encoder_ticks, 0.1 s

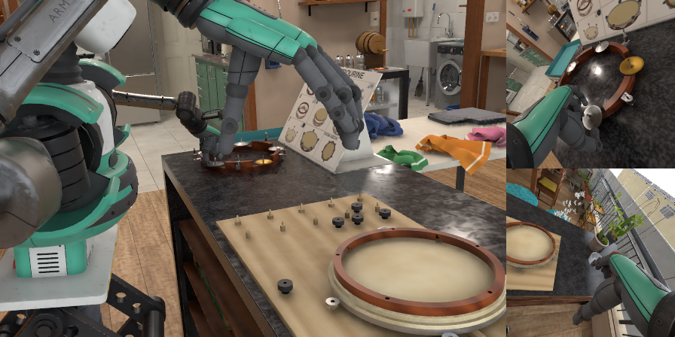R joints 99 104 -41 129 96 -101 41, 302 -394 328, 5 -2 -100, 96 -29 5, 96, tips 15 -12 123, 21 106 124, 4 106 125, -13 107 122, -28 104 102. L joints 92 118 -100 125 48 -66 75, 318 559 22, 1 0 -100, -55 -83 0, 31, tips 16 -15 108, 16 -79 108, 6 -43 73, -10 -40 63, -21 -39 58. Torso joints 279. Base. Camera 193 -840 444, 16 94 -30, 98 -19 -6
3173,3231,1578,3515,3138,895,2512,96,15,-12,123,21,106,124,4,106,125,-13,107,122,-28,104,102,3100,3394,914,3472,2590,1301,2904,31,16,-15,108,16,-79,108,6,-43,73,-10,-40,63,-21,-39,58,279,0,0,2048

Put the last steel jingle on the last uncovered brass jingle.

3173,3230,1579,3515,3138,894,2511,96,15,-12,123,21,106,124,4,106,125,-13,107,122,-28,104,102,3124,3402,952,3485,2632,1268,2851,31,17,-15,108,16,-79,108,6,-44,74,-10,-40,65,-21,-39,58,279,0,0,2048
